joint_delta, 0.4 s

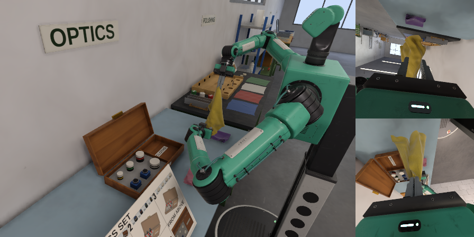R joints 115 53 -110 125 -65 54 -26, 459 -115 411, 0 50 -86, -100 0 -1, 2. L joints 41 49 -73 111 -54 30 -79, 454 28 208, 0 -96 -27, 100 0 -1, 33. Torso joints 777. Base. Camera 155 1039 829, 38 -79 -48, -88 -46 6

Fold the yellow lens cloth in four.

R493485515490494532408498 B500500500
